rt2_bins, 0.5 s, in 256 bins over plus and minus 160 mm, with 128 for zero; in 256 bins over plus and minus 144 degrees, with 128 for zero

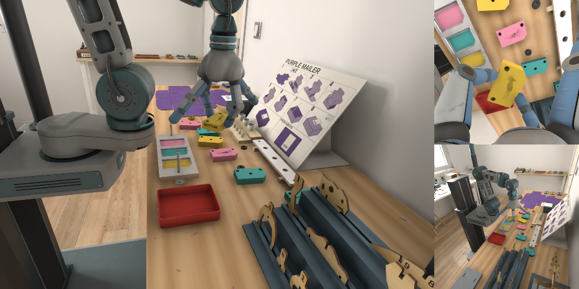R 431 -84 969, 0 0 -100, 43 -90 0, 48, tips 0 -33 158, 128 0 134, 0 34 158, -128 0 134. Base. Camera 282 -639 1186, 23 86 -46, 97 -23 5

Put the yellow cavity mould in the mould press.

0 128 128 128 128 128 128 203 128 128 128 128 128 128 128 128 128 128 128 128 68 128 128
